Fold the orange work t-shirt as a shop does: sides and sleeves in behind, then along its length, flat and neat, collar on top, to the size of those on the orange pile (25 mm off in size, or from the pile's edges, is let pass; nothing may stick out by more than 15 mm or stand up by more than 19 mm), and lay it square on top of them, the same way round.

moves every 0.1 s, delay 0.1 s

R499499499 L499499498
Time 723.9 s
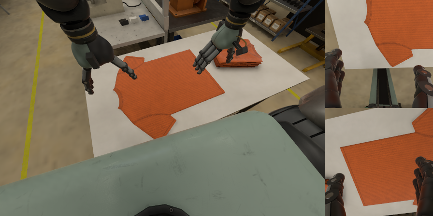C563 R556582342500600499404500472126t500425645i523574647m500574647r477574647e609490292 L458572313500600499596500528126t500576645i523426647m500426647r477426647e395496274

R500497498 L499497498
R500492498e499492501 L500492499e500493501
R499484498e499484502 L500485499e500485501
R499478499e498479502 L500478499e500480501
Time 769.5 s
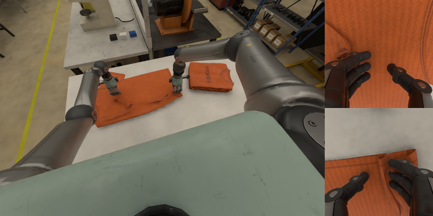C564 R528678379500600500528500404036t500472645i523526647m500526646r477526646e572561338 L412674373500600500477500597026t500523645i523479646m500479646r477479646e423600286

R504499491 L509493482500511500500t500498500i500501500m500501500r500502500
R504500491 L510498481499512500500t500497501i500504501m500504501r500504501
R504500490 L509499481499512500500t500501501i500499501m500499501r500500501
R504499489 L509499480500512500500t500489496i500506498m500506498r500506498
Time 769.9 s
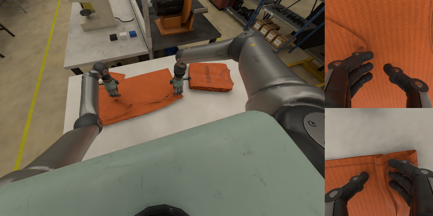C564 R530678375500600500528500404036t500472645i523526647m500526646r477526646e577560337 L416670364499600500496500600018t500518644i523482647m500482647r477482647e428609280

R503499489 L509499481500512499500t500500501i500502500m500502500r500502500
R504499489 L509499481499512499500t500497499i500503499m500503499r500503499
R504499489 L509500481499513500500t500492497i500505499m500505499r500505499
R503499490 L508500483500512500500t500503501i500500501m500500501r500499500
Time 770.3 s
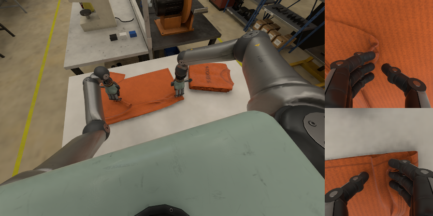C564 R531678372500600500528500404036t500472645i523526647m500526646r477526646e579560337 L420670357500600500512500599012t500514644i523485646m500485646r477485646e433613276

R503499491 L507500484500511500500i500499501r500498501
R504499491 L506499484500511500500m500497501
R503499490 L506499485499511500500
R503499491 L506499488499509500500e510505494
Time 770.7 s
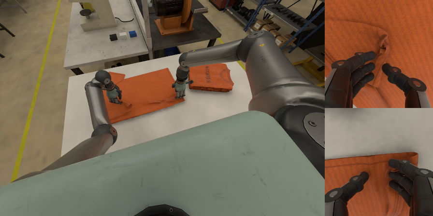C564 R533678368500600500528500404036t500472645i523526647m500526646r477526646e583560336 L423670351500600501529499596013t500515644i523485647m500485647r477485646e441617273

R503499492 L505499490500508500500
R502499494 L503499491500506500500
L501499495500503500500
hold
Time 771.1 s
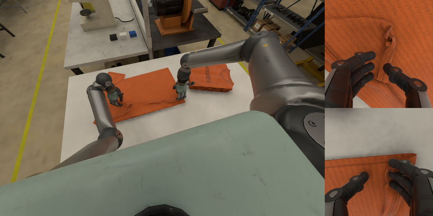C563 R534678365500600500528500404036t500472645i523526647m500526646r477526646e585560335 L425670347500600500541500591015t500517645i523485647m500484647r477485647e446619270

hold
hold
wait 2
R499499498
hold
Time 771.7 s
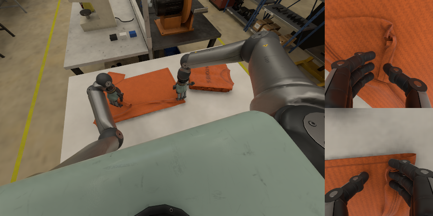C563 R534678365500600500528500404036t500472645i523526647m500526646r477526646e585560335 L425670346500600500541500591015t500517645i523485647m500484647r477485647e446619270

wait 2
R500496499 L500501499
R500493499 L500503499
R500491498 L500505498
R500490498 L500506498
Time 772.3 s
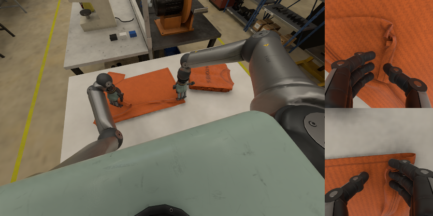C564 R534677365500600500528500404036t500472645i523526647m500526646r477526646e585559335 L425671347500600500541500591015t500517645i523485647m500484647r477485647e445619270

R500490498 L499506499
R499490498 L499506499
R499491496 L500507499
R500491494 L499507498
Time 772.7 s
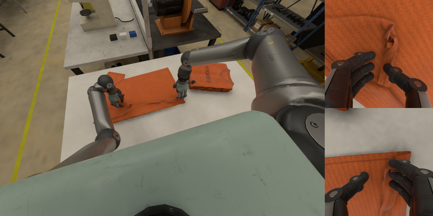C563 R534673365500600500528500404036t500472645i523526647m500526646r477526646e587557335 L425674347500600500541500591015t500517645i523485647m500484647r477485647e442620269

R500492493 L499506498
R500493493e501494500 L500506499
R500494492 L500505499
R499495493 L499504499
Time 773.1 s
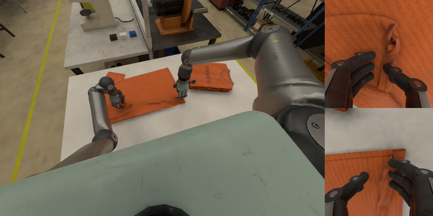C563 R534670362500600500528500404036t500472645i523526647m500526646r477526646e589554334 L425678346500600500541500591015t500517645i523485647m500484647r477485647e438620268

R499497495
hold
hold
hold
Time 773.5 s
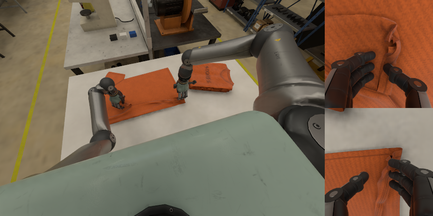C563 R534669361500600500528500404036t500472645i523526647m500526646r477526646e589554334 L425679347500600500541500591015t500517645i523485647m500484647r477485647e437620268

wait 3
R500499500 L501500500t500504500i500497500m500497500r500497500
R500499503 L501500501t500508500i500493500m500494500r500494500
R499499505 L501500502t500513500i500490500m500491500r500491500
R499499505 L501500502t500518500i500489500m500489500r500489500
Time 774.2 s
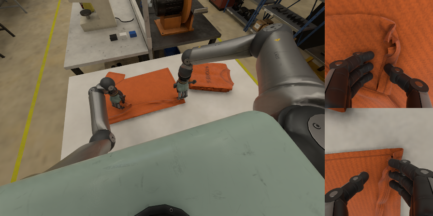C563 R534669362500600500528500404036t500472645i523526647m500526646r477526646e589554334 L425679347500600500541500591021t500520644i523481646m500481646r477481647e437620268

R499500505 L501500502t500520500i500487500m500488500r500488500
R500500505 L501499502t500521499i500485500m500486500r500485500
R500499506 L501499501t500521498i500482499m500483499r500482499
R499499506 L501499501t500512499i500480499m500481499r500480499
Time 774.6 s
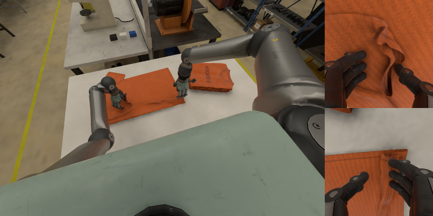C564 R534669364500600500528500404036t500472645i523526647m500526646r477526646e587555335 L426679349500600500541500591056t500541644i523467646m500467646r477467646e436619269

R499499506 L501499501t500505501i500480499m500480499r500480499
R499500506 L501499502t500499501i500485499r500485499
R499500506 L501499502t500498501i500499500m500499500r500498500
R500500506 L501499501i500507501m500506501r500506501
